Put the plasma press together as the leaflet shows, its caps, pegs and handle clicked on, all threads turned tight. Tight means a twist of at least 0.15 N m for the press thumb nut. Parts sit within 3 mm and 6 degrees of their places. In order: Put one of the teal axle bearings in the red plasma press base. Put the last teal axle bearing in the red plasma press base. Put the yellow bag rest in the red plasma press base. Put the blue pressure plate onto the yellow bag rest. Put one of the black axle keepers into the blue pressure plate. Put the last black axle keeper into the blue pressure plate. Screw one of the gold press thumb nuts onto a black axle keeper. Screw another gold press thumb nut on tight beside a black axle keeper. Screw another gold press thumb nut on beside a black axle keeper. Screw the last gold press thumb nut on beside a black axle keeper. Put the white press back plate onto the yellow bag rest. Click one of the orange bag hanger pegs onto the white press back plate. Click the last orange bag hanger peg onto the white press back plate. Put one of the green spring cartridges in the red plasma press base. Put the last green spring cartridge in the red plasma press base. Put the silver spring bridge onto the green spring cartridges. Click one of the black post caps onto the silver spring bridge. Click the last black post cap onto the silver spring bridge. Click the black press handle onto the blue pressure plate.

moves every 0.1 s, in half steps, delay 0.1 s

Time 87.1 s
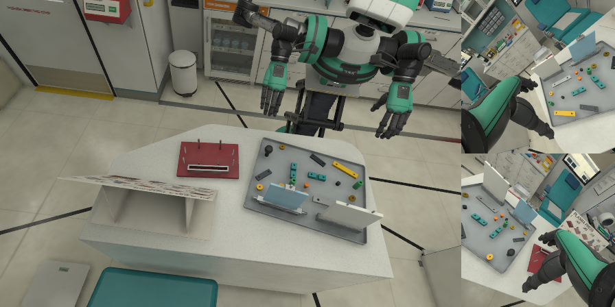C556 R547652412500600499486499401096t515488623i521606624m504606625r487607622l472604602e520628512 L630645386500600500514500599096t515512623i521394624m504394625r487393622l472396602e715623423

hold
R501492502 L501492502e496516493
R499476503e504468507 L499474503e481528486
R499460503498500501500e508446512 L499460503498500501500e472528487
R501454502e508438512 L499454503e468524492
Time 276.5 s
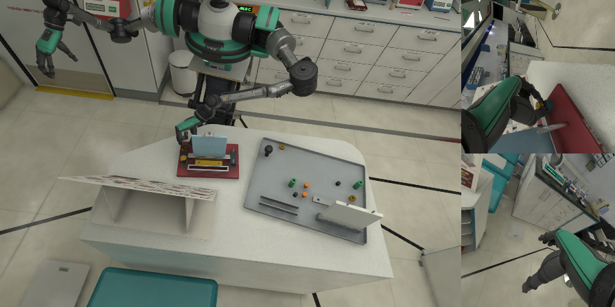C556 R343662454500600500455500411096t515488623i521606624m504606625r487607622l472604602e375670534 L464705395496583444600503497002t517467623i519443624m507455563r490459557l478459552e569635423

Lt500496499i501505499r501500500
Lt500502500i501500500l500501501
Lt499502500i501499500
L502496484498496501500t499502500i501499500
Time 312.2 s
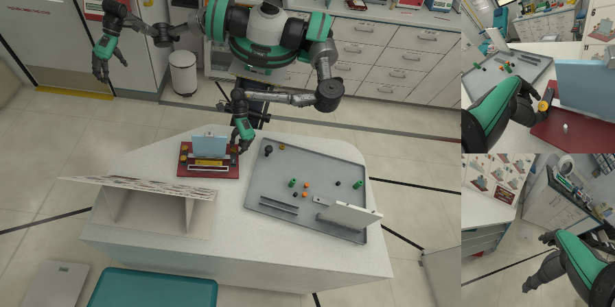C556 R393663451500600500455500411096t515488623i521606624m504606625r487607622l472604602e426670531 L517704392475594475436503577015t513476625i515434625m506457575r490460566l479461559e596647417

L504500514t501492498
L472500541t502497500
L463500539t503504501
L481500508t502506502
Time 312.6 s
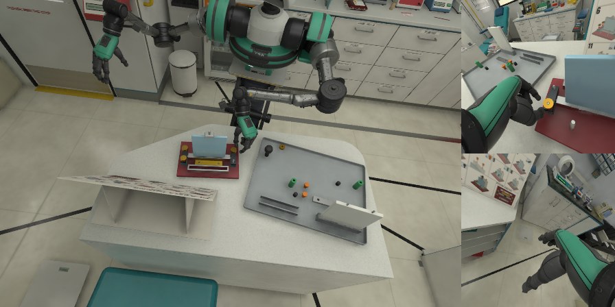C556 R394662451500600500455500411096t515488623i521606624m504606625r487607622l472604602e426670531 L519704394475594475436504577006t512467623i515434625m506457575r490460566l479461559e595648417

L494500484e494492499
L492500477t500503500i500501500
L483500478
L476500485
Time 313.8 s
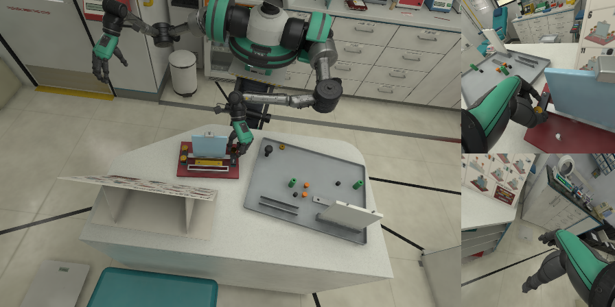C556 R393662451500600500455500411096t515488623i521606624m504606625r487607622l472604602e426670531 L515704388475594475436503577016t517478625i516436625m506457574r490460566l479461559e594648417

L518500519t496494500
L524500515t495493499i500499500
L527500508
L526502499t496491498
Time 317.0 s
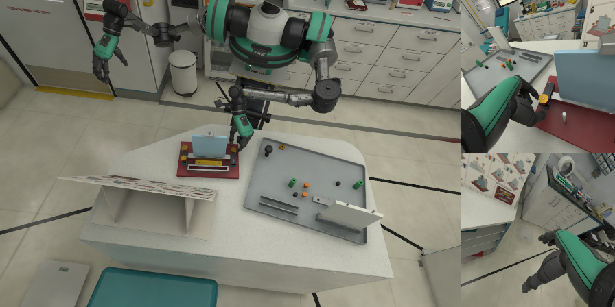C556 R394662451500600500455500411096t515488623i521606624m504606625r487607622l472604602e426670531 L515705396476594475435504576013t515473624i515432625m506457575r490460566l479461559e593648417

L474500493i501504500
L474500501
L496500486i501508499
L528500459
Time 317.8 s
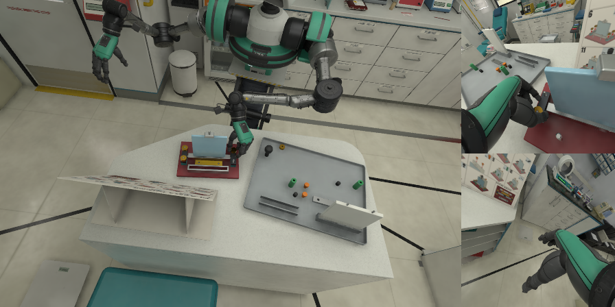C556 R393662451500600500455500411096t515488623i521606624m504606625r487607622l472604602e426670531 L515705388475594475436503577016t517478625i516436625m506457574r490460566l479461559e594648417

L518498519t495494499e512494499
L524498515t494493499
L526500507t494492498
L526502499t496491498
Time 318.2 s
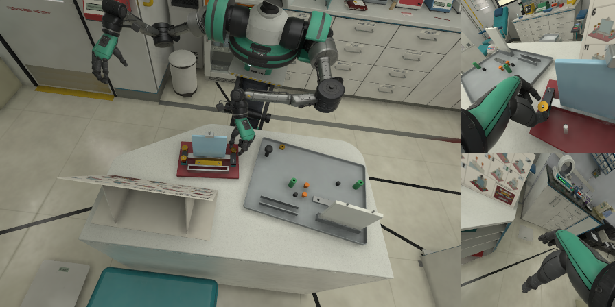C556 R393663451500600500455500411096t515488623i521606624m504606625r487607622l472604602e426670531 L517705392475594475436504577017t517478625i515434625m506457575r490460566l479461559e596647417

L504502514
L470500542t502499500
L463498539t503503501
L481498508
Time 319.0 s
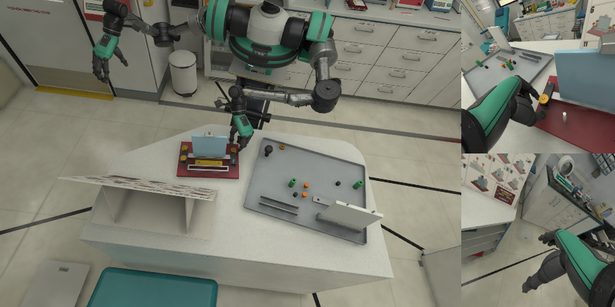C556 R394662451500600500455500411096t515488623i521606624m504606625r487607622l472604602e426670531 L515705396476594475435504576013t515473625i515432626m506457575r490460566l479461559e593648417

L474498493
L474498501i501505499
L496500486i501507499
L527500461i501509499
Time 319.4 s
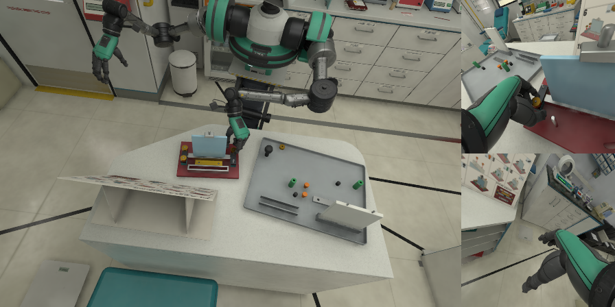C556 R393663451500600500455500411096t515488623i521606624m504606625r487607622l472604602e426670531 L511705393476594475435504576016t515473624i514428626m506457575r490460566l479461559e589648417

L536498464
L520498494i499500500
L510500515i499498500e506494498
L512500521t497494499
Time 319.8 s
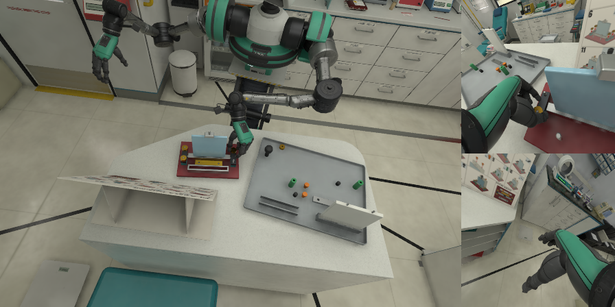C556 R393662451500600500455500411096t515488623i521606624m504606625r487607622l472604602e426670531 L515705388475594475436503577017t517478625i516436625m506457574r490460566l479461559e594648417

L513498516t496494499i500499500
Lt495493498i500499500
L507500503t494492498
Lt494491498
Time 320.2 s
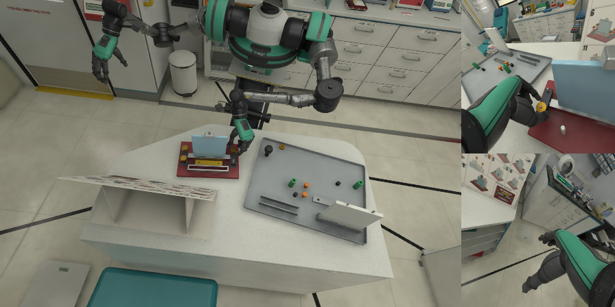C556 R393663451500600500455500411096t515488623i521606624m504606625r487607622l472604602e426670531 L516705391475594475436504577017t519477625i515434625m506457575r490460566l479461559e595647417

Lt493491498
L512500504t492490498
L522500507
L529500507t491489497
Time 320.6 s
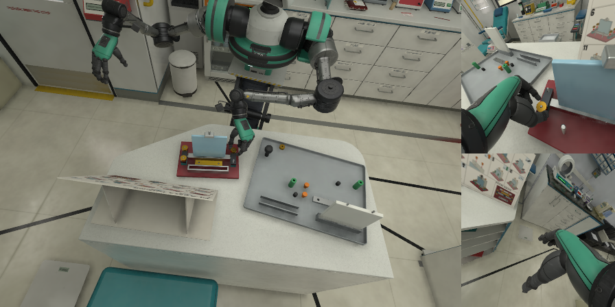C556 R393663451500600500455500411096t515488623i521606624m504606625r487607622l472604602e426670531 L516705391475594475436503577016t518477625i515434625m506457575r490460566l479461559e595647417

L529500500t495488497
L504500514
L470500542t504503501
L463500539t505507502
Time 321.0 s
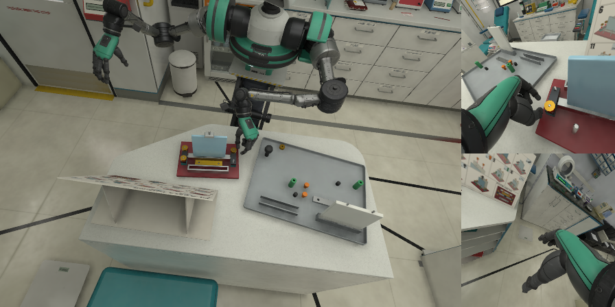C556 R394662451500600500455500411096t515488623i521606624m504606625r487607622l472604602e426670531 L520705393475594475436504576005t509465622i515434625m506457575r490460566l479461559e598647417

L481500508
L494500484t502504501
L494498477e494490499
L484498477
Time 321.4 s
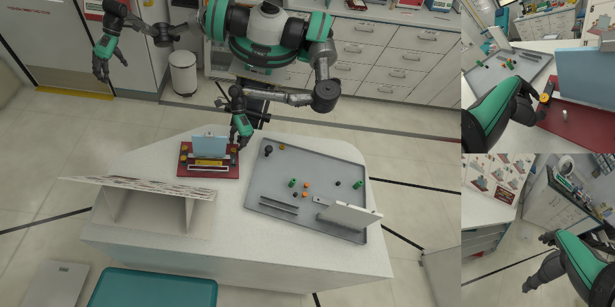C556 R394662451500600500455500411096t515488623i521606624m504606625r487607622l472604602e426670531 L515705397476594475436504576012t515472624i515434625m506457575r490460566l479461559e593649417

L474498479
L469500489t501503500i501498500
L471500500t500503500
L489500498
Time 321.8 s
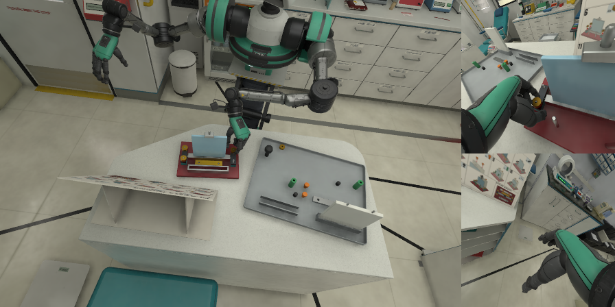C556 R393663451500600500455500411096t515488623i521606624m504606625r487607622l472604602e426670531 L511705393476594475436504576017t515474624i515427626m506457575r490460566l479461559e590648417

L510498486i500504499
L522498486t500501500
L522498497
L519500507
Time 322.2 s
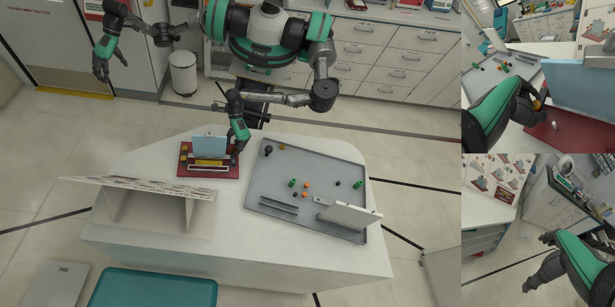C556 R393662451500600500455500411096t515488623i521606624m504606625r487607622l472604602e426670531 L512705391476594475436504577017t515476624i516430625m506457574r490460566l479461559e591648417

L514500510
L507498507
L504498502
hold
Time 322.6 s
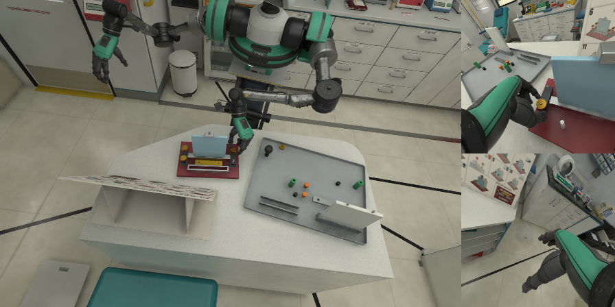C556 R393662451500600500455500411096t515488623i521606624m504606625r487607622l472604602e426670531 L515705393475594475436504577018t515476624i515430625m506457574r490460566l479461559e594648417

hold
hold
L497500499
Lt500497500i499501500
L497500499500502500500t500495500i500507500
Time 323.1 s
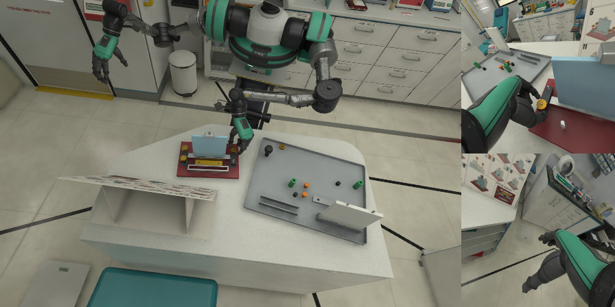C556 R393662451500600500455500411096t515488623i521606624m504606625r487607622l472604602e426670531 L515705393476594475436504577018t515476624i515430625m506457574r490460566l479461559e594648417

Li500509500
Lt500496500i500504500
Lt500501500
Lt501488497i502511497m500500498r500500499l500500499
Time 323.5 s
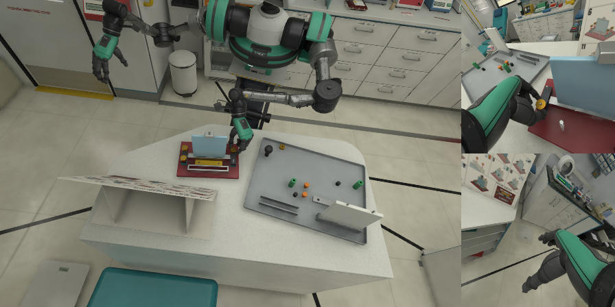C556 R393662451500600500455500411096t515488623i521606624m504606625r487607622l472604602e426670531 L515705393475594475436504577012t515472624i515435626m506457574r490460566l479461559e593648417

Lt502476492i504523492m501500497r500500497l500500497
Lt503468487i505531486m501500497
Lm500500497r500500497l501499497
Lt504470488i504531486m500500497r500500497
L500498500500502500500t505470488i504531486m500500497l501499498
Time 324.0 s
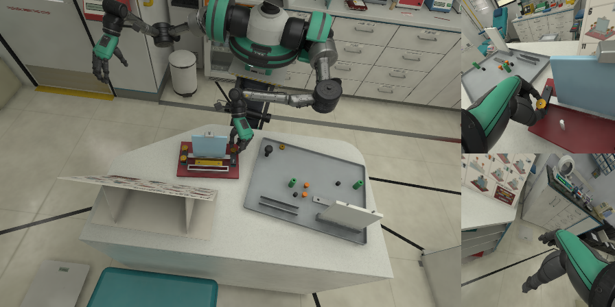C556 R394662451500600500455500411096t515488623i521606624m504606625r487607622l472604602e426670531 L515705393475594475436504577008t514469624i517437625m506457570r490460562l479460556e594648417

L502498499500514500500m500500497r500500497l500500498
L502500499500526500500t505471488i504529487m500500497l500500498e529484497
L502500499500534500500t504473490i505526489m500500497r500499497l500500498
L502500499500538500500t502477492i504522491m500500497l500499498
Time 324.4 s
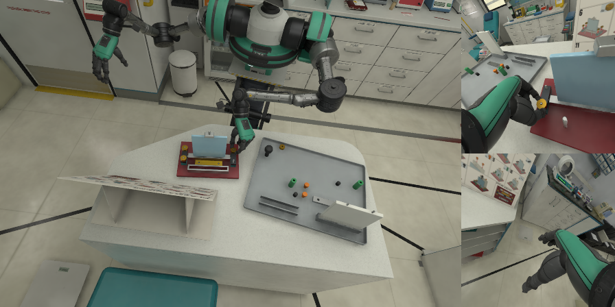C556 R394662451500600500455500411096t515488623i521606624m504606625r487607622l472604602e426670531 L515705393473594479447504585007t516470624i515437625m507457566r491460559l479460553e597647417

L502498499500526500500t501476491i505524491
Lt499480493i503520493m500499498r499499499l500499499
Lt497488497i498512496r499499499l500499499
Lt499484495i497517494m500499499r499499499
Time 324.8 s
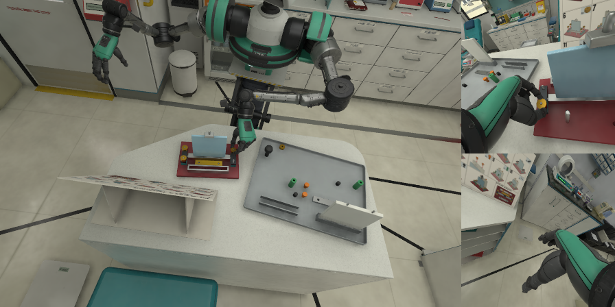C556 R393663451500600500455500411096t515488623i521606624m504606625r487607622l472604602e426670531 L515705392470594483460504592008t517470624i518437625m507456563r490459557l478458551e603645417

L504500502500502500500t502479493i503521492r500498499
L507500503500514500500t503473489i505526489
L508500502500528500500t503469487i505530486
L511500502500534500500e544486504
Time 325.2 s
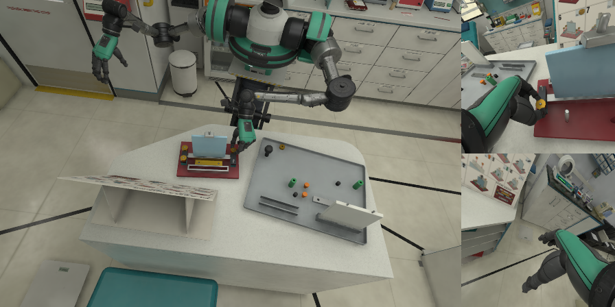C556 R393663451500600500455500411096t515488623i521606624m504606625r487607622l472604602e426670531 L515705392468594485467504594008t517469624i515437625m507455563r490457556l478458551e604645417

L511498502500532500500t501470487e542484506
L508498502500518500500
L508498502
hold
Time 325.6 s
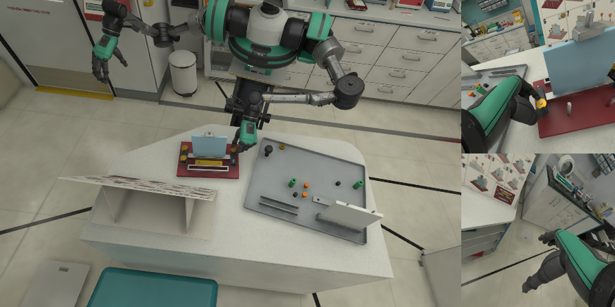C556 R393663451500600500455500411096t515488623i521606624m504606625r487607622l472604602e426670531 L515705392466594490485505599007t520469624i515437625m507455563r490457556l478458551e611642418

Lt497471487
L507498503503502501500
L507498500503514501500
L507498500500526500500
L506498498500532500500t496471488i506530486
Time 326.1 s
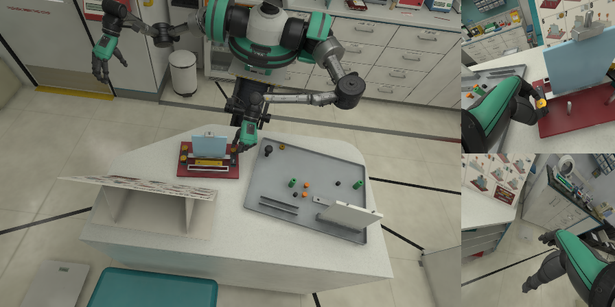C556 R393663451500600500455500411096t515488623i521606624m504606625r487607622l472604602e426670531 L515705392465594493489504599007t520469624i515437625m507455563r490457556l478458551e613642418

L504498499500530500500
L504498499500518500500t494471488
hold
hold
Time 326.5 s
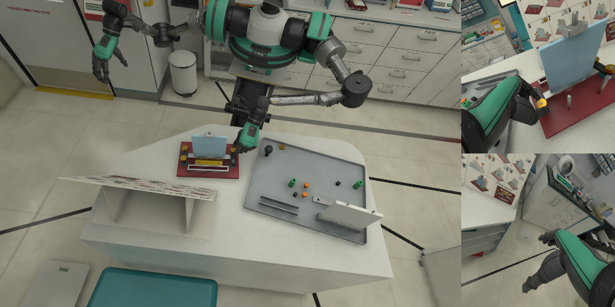C556 R393663451500600500455500411096t515488623i521606624m504606625r487607622l472604602e426670531 L516705392465594498508505600007t521469624i515437625m507455563r490457556l478458551e618642419

Lt495478491i504524490
L504498502502502499500t497492498i501508498
Lt500501500i500499500
L504496502t500501500i500499500
Lt499502500i500499500
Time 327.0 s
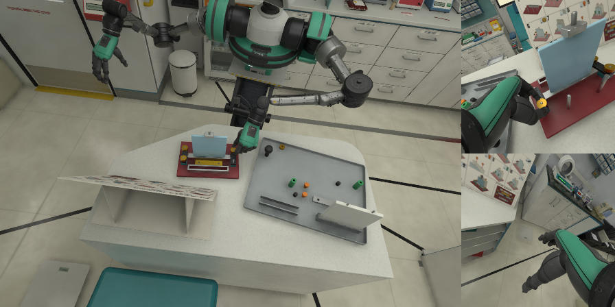C556 R393663451500600500455500411096t515488623i521606624m504606625r487607622l472604602e426670531 L516705392465594499509504599009t521470624i515436625m507455563r490457556l478458551e619641419

L502496499t499502500i500499500
L502486499t499506500i500496500m500500502r500501501l500501501
L503474501t498504500i500498500m500502503r500501502e506482501
L507464503500504500500t497505500i500495500m500501507r500502506l501502505e514472503
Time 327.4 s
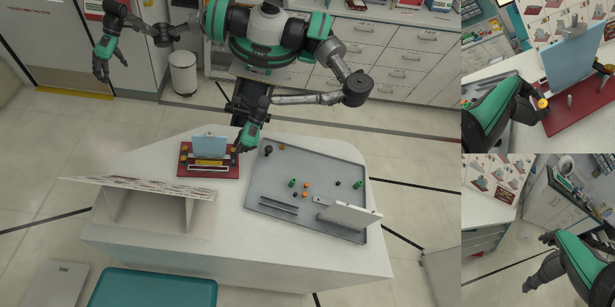C556 R393662451500600500455500411096t515488623i521606624m504606625r487607622l472604602e426670531 L516704392465594500509504599012t521472624i515434626m507455563r490457556l478458551e619641420

L512456504502512499500t496503500i500498500m500501507r500501505l500501504
L530448509502528496500i500498500m500500506r500501503
L548440511503544493500t498501500m500499503r500500502l501502503
L563446516502556492500m500500502r500500502l501501504
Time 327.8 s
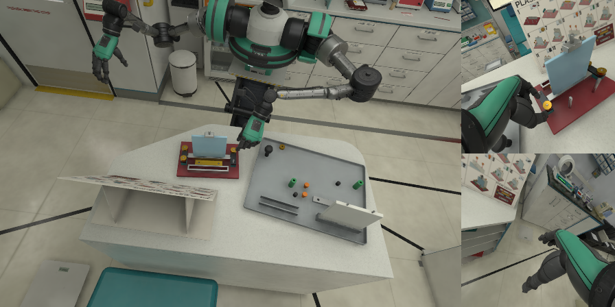C556 R393663451500600500455500411096t515488623i521606624m504606625r487607622l472604602e426670531 L520694393467594504520503598019t517477624i515429626m507457571r490459561l478460555e625635422

L571456520502562492500t499500500m499500502r500500502l501501503
L578474523500564493500r500500502
L582494522498564494500r500500502l500500501
L584510525497564495500
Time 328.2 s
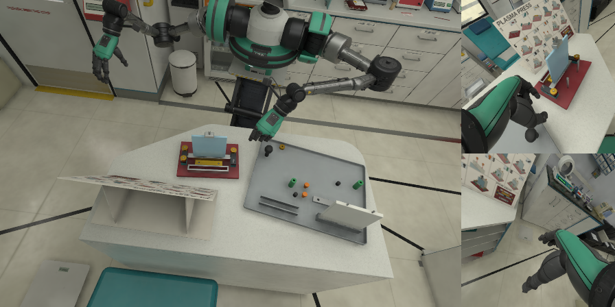C556 R394662451500600500455500411096t515488623i521606624m504606625r487607622l472604602e426670531 L535685398478596516560501580020t515478624i515428626m506457574r490459564l479461559e643631432

L584520525495564496500r500501501
L585534523496564498500r500501501
L582544518497564499500e527514533
L574556513497560502500
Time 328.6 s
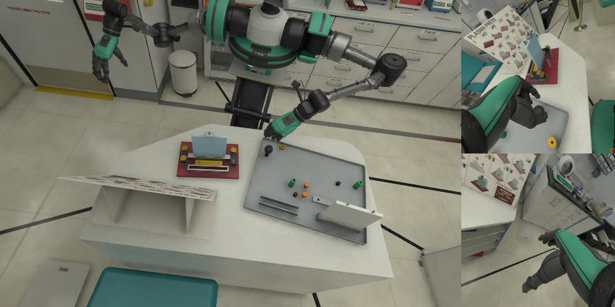C556 R393662451500600500455500411096t515488623i521606624m504606625r487607622l472604602e426670531 L552688403488597519587501549020t515478624i515428626m506457574r490460565l479461560e654635444

L565562507498556504500
L548562504499542503500
L529552500498528501500
L514540500500516500500
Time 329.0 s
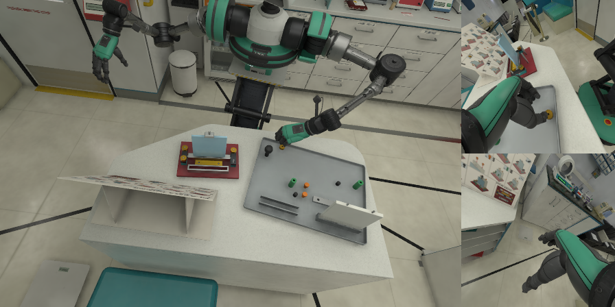C556 R394662451500600500455500411096t515488623i521606624m504606625r487607622l472604602e426670531 L568701405496598520600503506020t515478624i515428626m506457574r490460566l479461560e656638447

L506530501
L501516502
L500506500
hold
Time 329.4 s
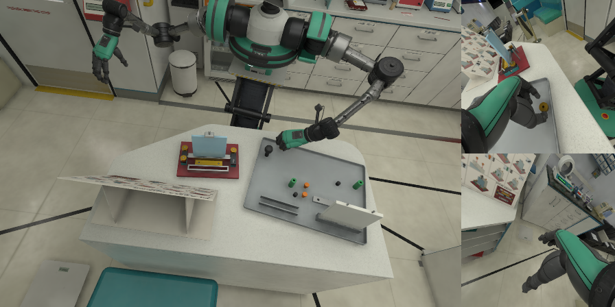C556 R393662451500600500455500411096t515488623i521606624m504606625r487607622l472604602e426670531 L570708405497598521600503499020t515478624i515428626m506457574r490460566l479461560e655640445

hold
L498506501
L498514501
L500520500498498501500
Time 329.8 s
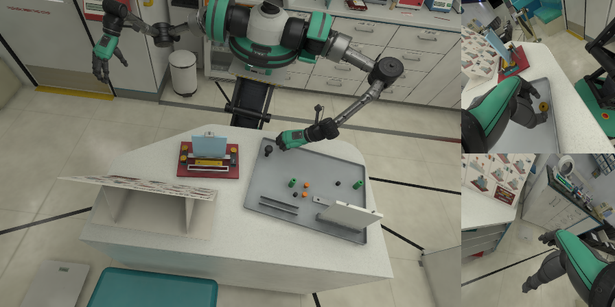C556 R393662451500600500455500411096t515488623i521606624m504606625r487607622l472604602e426670531 L570709405497598521600503499020t515478624i515428626m506457574r490460566l479461560e655640445

L500520500t500497500i500504500
L500516500t500495500i500506500
L500510500t500495500i500506500
Lt500496500i500506500
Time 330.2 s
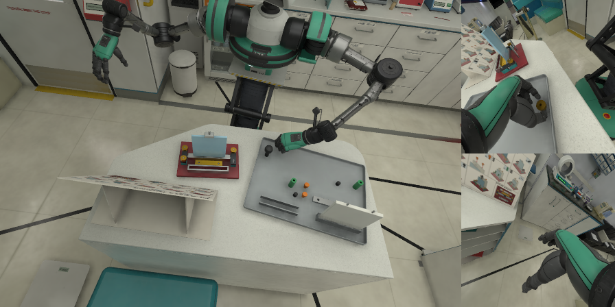C556 R394662451500600500455500411096t515488623i521606624m504606625r487607622l472604602e426670531 L570713405497598520600504500016t515475624i515431626m506457574r490460566l479461560e655641445

Lt499496500i500506500
Lt500499500i500502500
Lt500496499i500506498
Lt501492498i501510497m500500498r500500498l500499498
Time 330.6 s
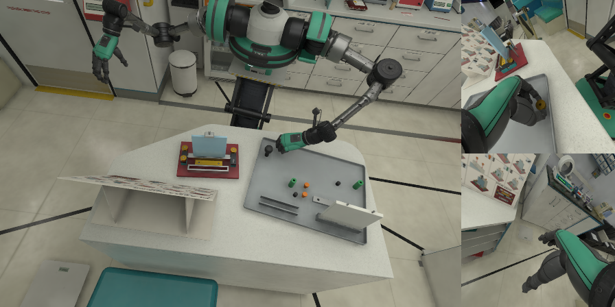C556 R393662451500600500455500411096t515488623i521606624m504606625r487607622l472604602e426670531 L570714405497598520600504500011t515473625i515435626m506457574r490460566l479461560e655641445

Lt501488497i502512496m501500497r500500497l501500497
L500498500m500500497r500500497l501499497
L500488500t502487497i502511497m500500497r500500497l501499497
L497474499m500500497r500500497
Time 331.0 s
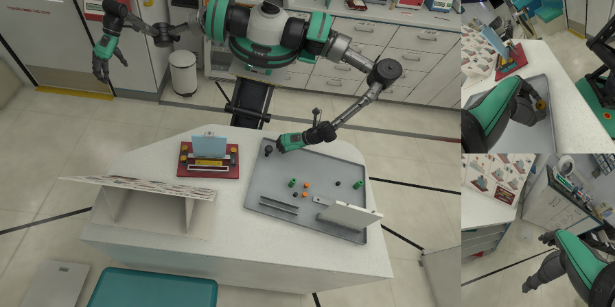C556 R393662451500600500455500411096t515488623i521606624m504606625r487607622l472604602e426670531 L570714405497598520600504500010t515472624i515438625m506457572r490460564l479461557e655641445

L491456497500496500500m500500497r500500497l500500498
L478440493501492502500e497482495
L456428481501484502500m500500497r500499497l500500498
L437426470501476502500
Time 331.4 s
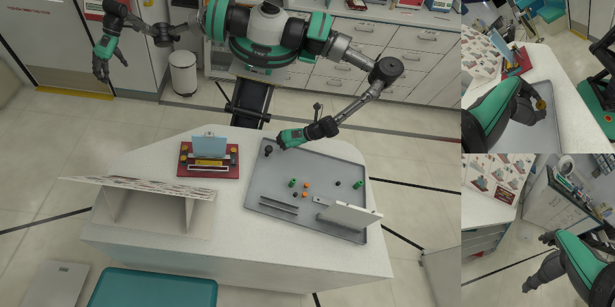C556 R394662451500600500455500411096t515488623i521606624m504606625r487607622l472604602e426670531 L568707405496598520600504502009t515471624i516437626m506457568r490460560l479460554e655639445

L422434463502472503500m500500497l500499498
L412448458502470503500r499499498
L407462454499468503500e447478449
L403474452498468501500m500499498r500499499l500499499e436470447
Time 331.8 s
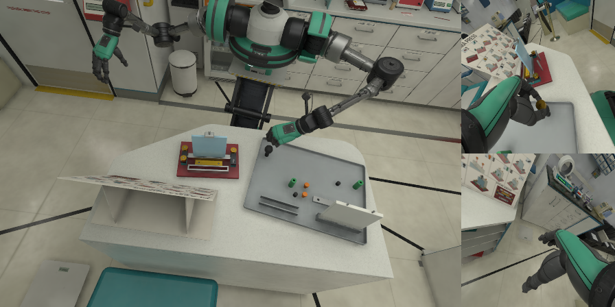C556 R393662451500600500455500411096t515488623i521606624m504606625r487607622l472604602e426670531 L551691396490597520597506523009t515471624i516437626m506457564r490459557l479459552e648635437

L401492453499470498500
L402508455499470498500m500499499r500498499
L410524459499472498500
L420528462498474497500
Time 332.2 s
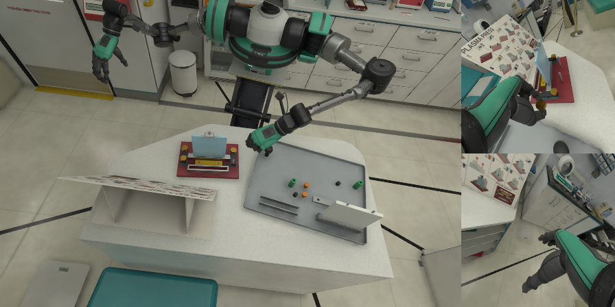C556 R393662451500600500455500411096t515488623i521606624m504606625r487607622l472604602e426670531 L529688386486597517590505544010t515471624i516437626m506456563r490458556l478458551e632630425

L440530471498480497500
L461528481497486499500
L483528489
L498526497
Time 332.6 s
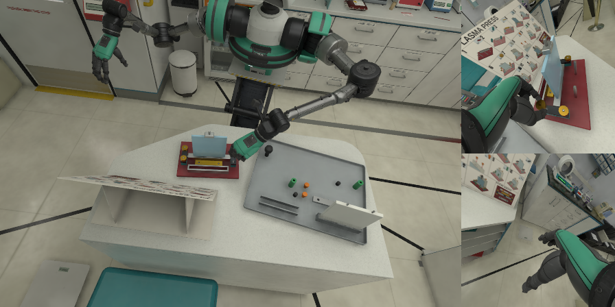C556 R393663451500600500455500411096t515488623i521606624m504606625r487607622l472604602e426670531 L516693380485598515583503556010t515471624i516437626m506455563r490457556l478458551e618630419

hold
L500504500
L500500500
hold
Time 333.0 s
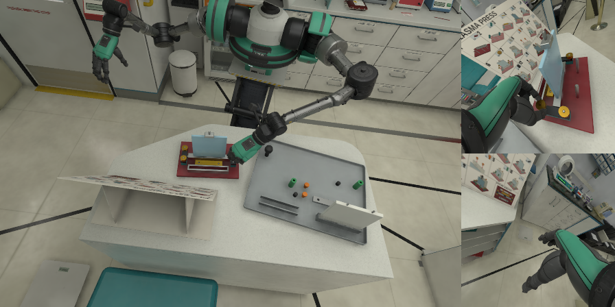C556 R394662451500600500455500411096t515488623i521606624m504606625r487607622l472604602e426670531 L515698379485598514582504558010t515471624i516437626m506455563r490457556l478458551e617631419

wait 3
Lt503488497
hold
hold
L502502499
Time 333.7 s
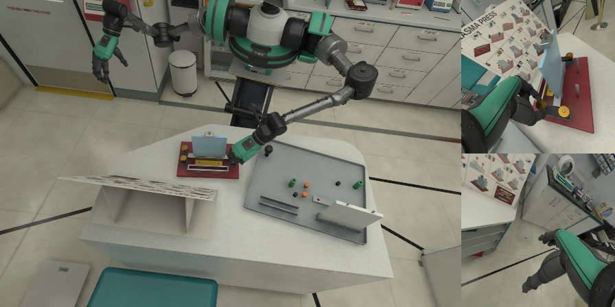C556 R393662451500600500455500411096t515488623i521606624m504606625r487607622l472604602e426670531 L515698379485598514582504558010t516471625i516437626m506455563r490457556l478458551e617631419

L500504500e497496499
L498506501e494494499
L498506501
L500506500
